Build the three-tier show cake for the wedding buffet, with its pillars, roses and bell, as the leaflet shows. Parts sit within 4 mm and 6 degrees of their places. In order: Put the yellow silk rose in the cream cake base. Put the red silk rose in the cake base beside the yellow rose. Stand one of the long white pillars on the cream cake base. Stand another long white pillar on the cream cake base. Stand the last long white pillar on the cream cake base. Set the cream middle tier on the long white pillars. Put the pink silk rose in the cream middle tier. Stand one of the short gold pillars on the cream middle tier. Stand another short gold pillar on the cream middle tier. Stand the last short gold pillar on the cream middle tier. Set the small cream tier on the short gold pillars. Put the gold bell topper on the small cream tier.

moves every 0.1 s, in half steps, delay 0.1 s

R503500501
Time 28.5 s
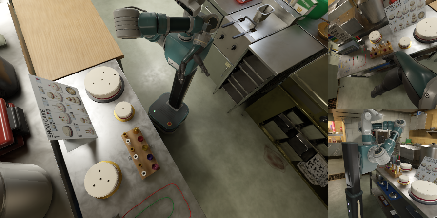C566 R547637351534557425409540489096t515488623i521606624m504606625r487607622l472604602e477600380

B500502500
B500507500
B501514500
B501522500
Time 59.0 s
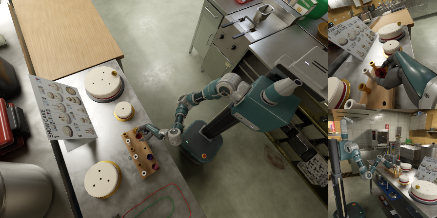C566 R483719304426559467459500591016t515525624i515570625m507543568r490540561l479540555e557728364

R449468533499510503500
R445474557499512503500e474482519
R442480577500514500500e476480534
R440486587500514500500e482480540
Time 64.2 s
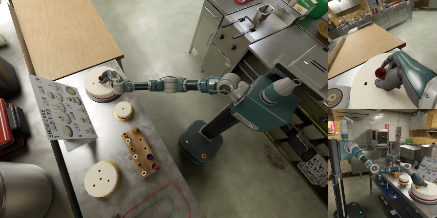C566 R413723403419558511512498599027t515518624i515576625m506543573r490540564l479539557e532701381

R506452495t500504500i500497500r500500501l500501502
R512456488500498500500t500506500i501495500m500500498r500501498l501501499
R522470472500496500500t500501500i500500501m500500501r500500501l501500500e508504512
R532486456500492500500i500500501r500500501
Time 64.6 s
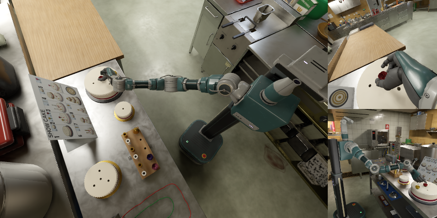C566 R415714401419558510511498599021t515522624i515572625m507543573r490541565l479539559e532700382

R546496438501490502500i500501500
R555500425501488502500
R558502417499486503500
R558502414498484501500e534532501
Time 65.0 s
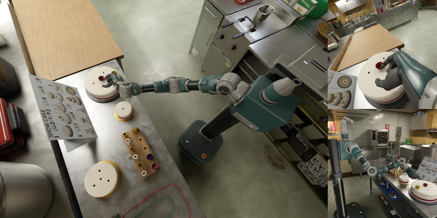C566 R424714387418558504503498600023t515521624i515573625m507543575r490540566l479539559e538707385

R558502414498484501500e532528502
R558502414499486503500e530528497
R558502414499486503500e527526491
R560502413500484500500e524524491
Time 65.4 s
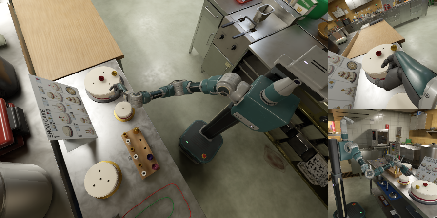C566 R437714368418556494492499600023t515520624i515573625m507543575r490540566l479539559e546714384

R559500416500484500500e523524487
R559500416499486503500e519522484
R558502414499486503500e518520482
R558502414498484501500e517518481
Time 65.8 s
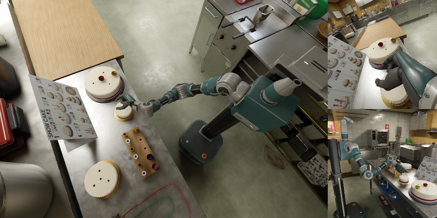C566 R450715349418555485481499598023t515520624i515573625m507543575r490540566l479539559e551719382

R558502414498484501500e514516478
R558502414501486502500e512516474
R556500413501486502500e509516469
R551498413498484501500e506514466
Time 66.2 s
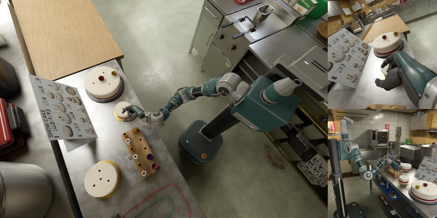C566 R464715327420555475469499595023t515520624i515573625m507543575r490540566l479539559e555724375

R545496409498484501500e501512462
R537492407499482503500e497508457
R522488412499484503500e491502453
R505486422498486501500e485496456
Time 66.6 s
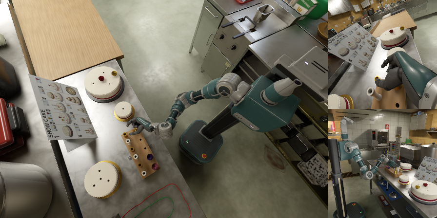C566 R471714309423554466459499591023t515520624i515573625m507543575r490540566l479539559e555726368

R491486444498488501500e482494467
R485488465500492500500e483494479
R492492484500496500500
hold
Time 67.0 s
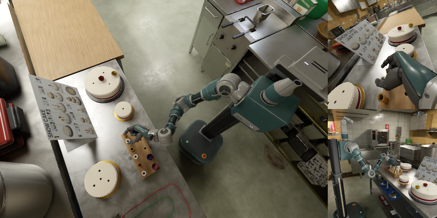C566 R469712298425553460453500588023t515520624i515573625m507543575r490540566l479539559e551725359

hold
hold
R503514501
R502530499
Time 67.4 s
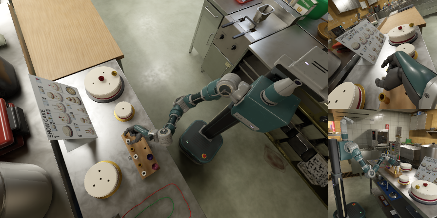C566 R469712298425553460453500588023t515520624i515573625m507543575r490540566l479539559e551725359

R502536499
R503536501501500502500
R503528501
R503520501
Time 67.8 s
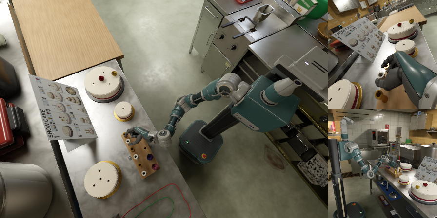C566 R469720298425553460452499588023t515520624i515573625m507543575r490540566l479539559e554727360

hold
hold
hold
Rt500505500i500496500
hold
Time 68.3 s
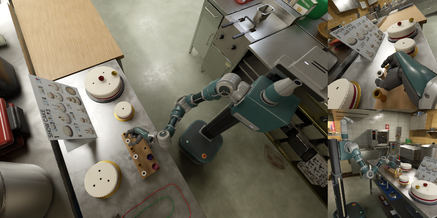C566 R469722298425553460452499588022t515521624i515573625m507543575r490540566l479539559e555727361

Ri500496500
Rt500504500i500496500
Rt500504500i500496500
Ri500496500
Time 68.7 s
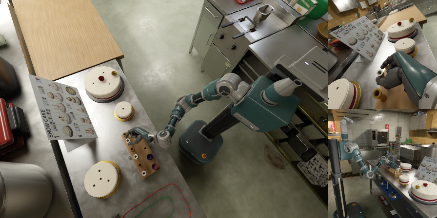C566 R469722298425553460452499588015t515526624i516568625m507543575r490540566l479539559e555727361

Rt500504500i500495500
Rt500504500i500495500
Ri500495500
Rt500504499i500496499m500500499r500500499
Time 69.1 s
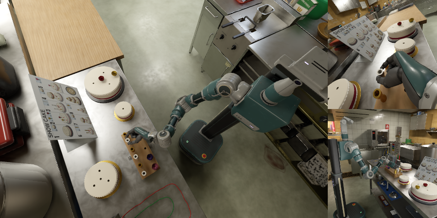C566 R469722298425553460452499588010t516529625i515564626m507543575r490540566l479539559e555727361

Rt500509497i501491497m500500497r500500497l500500498
Rt501514495i502487495
R502488499m500500497r500500497l501500497
R503468501t501515496i502487496m500500497r500500497e484490499
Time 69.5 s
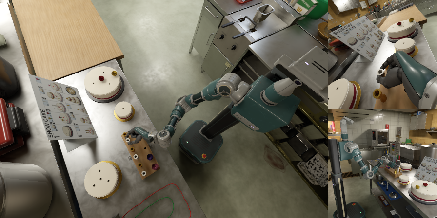C566 R469721298425553460452499588007t515531624i516562625m507543572r490540563l479539557e555727361

R503448501t500510498i501491498m500500497r500500497l501501497e478486495
R500436500t500506499i500495499m500500497r500500497e474486488
R488442499i501494499m500500497r500500497l500500498e473484482
R470460499m500500497r500501498l500501498e472482483
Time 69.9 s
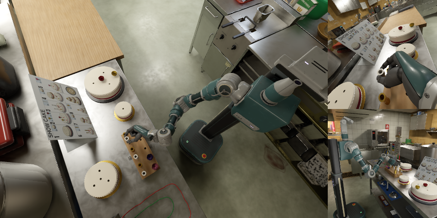C566 R468709298425553460453499588008t515531624i515564625m507544568r490540560l479540554e550724358

R454478502500502500500i501493498m500500497e473482486
R444488509e474482492
R441490529498502501500t501506499m500501499r499501499l500501500e475482508
R440486555498504501500e478480528
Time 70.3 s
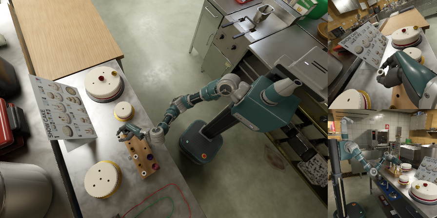C566 R457706299425553461453499588008t515530624i515563625m507544565r490541559l479541553e545721356

R443484579500504500500e481480544
R447484592t501507498e486480553
R451484597501504502500i501494499r500501500e489482556
R457484599e494480556
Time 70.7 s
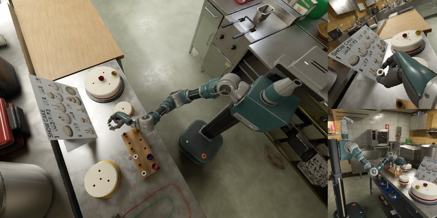C566 R442703319424553463456499590009t515530624i515563625m507544565r490542558l478541553e541716368

R458484598500504500500e496480555
R459484600500504500500e494478552
R457484600500504500500e495476549
R456486601500504500500e495474545
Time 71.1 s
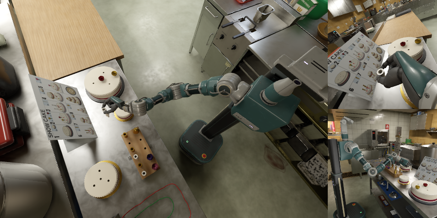C566 R432700341423553465458500591009t515531624i515564626m507544565r490542558l478541553e540711380

R455486600500504500500e494474538
R454486598501504502500i501492498e491472533
R453486596501504502500e487468528
R450486595500504500500t501508498i501491497m500500499r500500499l500500499e483466524
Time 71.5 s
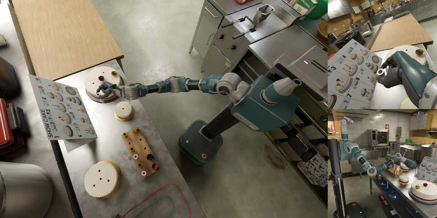C566 R422698360422553467460499592009t515531624i515564626m507544565r490542558l478541553e539707386

R449486596500504500500t501509498i501490497r500501498e478462519
R446486595500506500500t502511497i502489496m500500498l500500498e476458514
R447488592t502513496i502488496e471454509
R449488587501504502500t501514496i502487496e471452505
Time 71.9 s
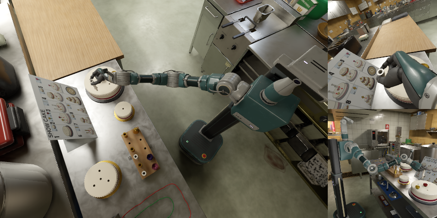C566 R408696383421553469463500593008t516531624i516562625m507545563r490543557l478541551e533696391

R459492575501504502500t501514496r500500499
R471500556
R483512535
R493524517502502499500t501511497i502489497
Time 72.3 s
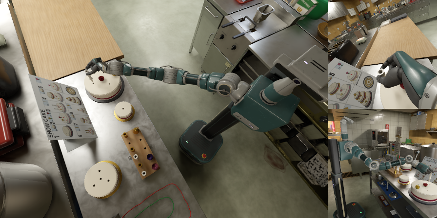C566 R401696395421553470465499594007t515531624i515563625m507544563r490543556l478541551e530690391

R500524504t501507498i501493498
Rt501505499i501494499r500500501
Rm500500501l501500501
hold
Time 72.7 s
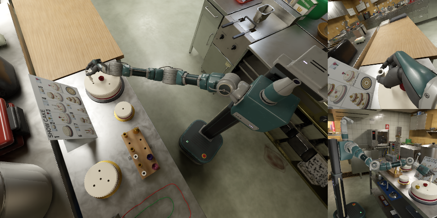C566 R399700397421554471465499594008t515530624i515563625m507544563r490543556l478541551e529690390

R504498500m499500502r500500501
R504504498501500502500
R505514496504500503500
R504518494
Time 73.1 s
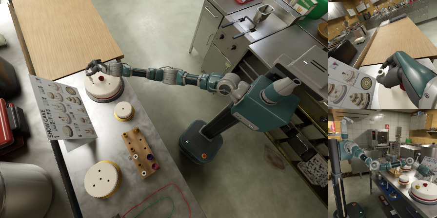C566 R400701396420553472465497594009t516530624i516563626m506544565r490543557l479541552e529691390

R503518496
R504520500
R504528500
R504530500
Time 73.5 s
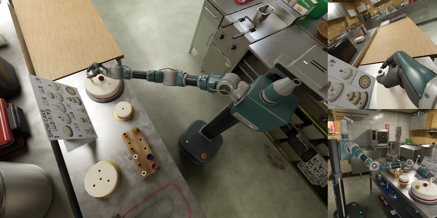C566 R399707396420553472465497594009t516530624i516563626m506544565r490543557l479541552e530693388

R504526500
R506518499
R506506499
hold
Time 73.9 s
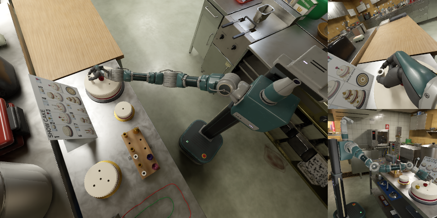C566 R400711396420553472465497594009t516530624i516563626m506544565r490543557l479541552e530694387

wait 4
R505496502
hold
hold
hold
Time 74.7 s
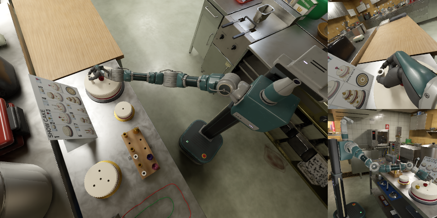C566 R400711396420553472465497594009t516530624i516563626m506544565r490543557l479541552e530694388

Rt500503499i500497499
Rt499500500i500499500
Rt500499500i500501500
Rt500498500i500502500
Rt501498500i500502500
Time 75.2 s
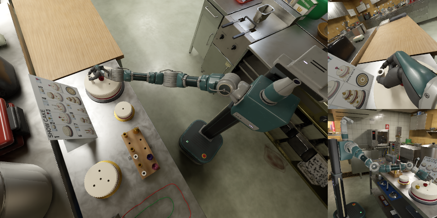C566 R400711396420553472465497594010t515529624i515564626m506544565r490543557l479541552e530694388

Rt501497500i500503500
Rt500492500i500508500m500499503r500500502l500499502
Rm500499505l500499503
Rm500500504r500497504
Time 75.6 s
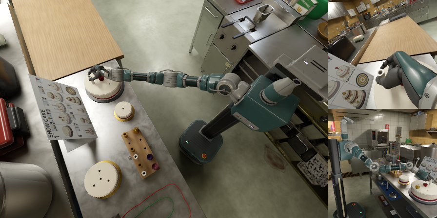C566 R400711396420553472465497594016t516525624i516568626m506544566r490543558l479541552e530694388

Rm500500506r500499503l501498503
Rl501498503
Rm500500502r500500502l501498503
R504486498m500500502r500500502l500500502
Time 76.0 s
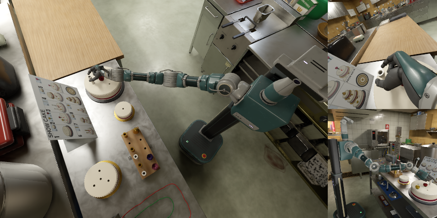C566 R400711396420553472465497594023t515520624i516573626m506543573r490541562l479539557e530694388

R504466498e495484507
R511448495r500500502l500500501e498484514
R522442490500498500500l500500501e505490520
R532448478500496500500
